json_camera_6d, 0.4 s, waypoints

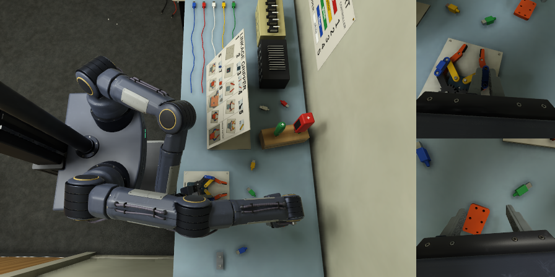R 225 282 1006, -12 32 94, -19 -94 29, 76. L 3 243 1041, 70 9 71, 19 94 -30, 12. Base. Camera 1917, -1 -30 -96
{"right": {"position": [0.225, 0.282, 1.006], "rotation": [-0.974, 0.145, -0.176, -0.192, -0.937, 0.293], "gripper": 0.076}, "left": {"position": [0.003, 0.243, 1.041], "rotation": [0.692, -0.341, -0.637, 0.188, 0.936, -0.297], "gripper": 0.012}, "base": [0.000, 0.000, 0.000]}

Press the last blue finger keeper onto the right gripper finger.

{"right": {"position": [0.259, 0.310, 1.018], "rotation": [-0.964, -0.249, 0.088, 0.264, -0.923, 0.281], "gripper": 0.076}, "left": {"position": [0.003, 0.243, 1.041], "rotation": [0.692, -0.340, -0.637, 0.188, 0.936, -0.296], "gripper": 0.000}, "base": [0.000, 0.000, 0.000]}
